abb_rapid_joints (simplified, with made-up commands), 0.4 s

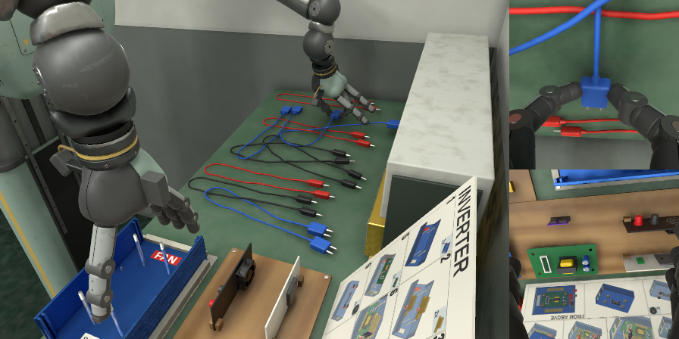R joints 123 50 -124 116 -74 15 62, 475 -281 215, 0 0 -100, 0 100 0, 126, tips 0 -75 145, 23 74 147, 0 74 147, -23 74 147. L joints 63 66 -81 94 -77 -32 106, 500 501 30, 13 33 -94, -98 19 -7, 20, tips 0 20 144, 23 -100 132, 0 -17 145, -23 -99 132. Torso joints 779. Base. Camera 759 -522 567, -38 73 -57, 91 42 -7
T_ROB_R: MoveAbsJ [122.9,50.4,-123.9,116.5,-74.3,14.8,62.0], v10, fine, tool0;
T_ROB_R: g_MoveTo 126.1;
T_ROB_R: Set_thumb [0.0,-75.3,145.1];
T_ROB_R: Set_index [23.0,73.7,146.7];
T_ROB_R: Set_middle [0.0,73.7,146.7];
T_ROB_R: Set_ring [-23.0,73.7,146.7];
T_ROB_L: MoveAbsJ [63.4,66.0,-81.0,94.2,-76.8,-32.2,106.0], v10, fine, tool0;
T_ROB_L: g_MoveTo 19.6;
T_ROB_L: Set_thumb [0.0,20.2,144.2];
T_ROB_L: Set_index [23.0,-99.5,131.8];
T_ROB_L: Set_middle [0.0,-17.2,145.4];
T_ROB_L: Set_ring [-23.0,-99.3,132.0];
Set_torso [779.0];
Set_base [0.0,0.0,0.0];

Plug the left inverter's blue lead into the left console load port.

T_ROB_R: MoveAbsJ [122.9,50.3,-123.9,116.4,-74.3,14.8,62.0], v10, fine, tool0;
T_ROB_L: MoveAbsJ [67.2,72.0,-77.7,102.4,-79.8,-29.2,94.9], v150, fine, tool0;
T_ROB_L: g_MoveTo 4.6;
T_ROB_L: Set_thumb [0.0,5.1,138.2];
T_ROB_L: Set_index [23.0,-90.0,139.3];
T_ROB_L: Set_middle [0.0,6.7,135.3];
T_ROB_L: Set_ring [-23.0,-89.3,139.5];
Set_base [0.1,-0.1,0.0];
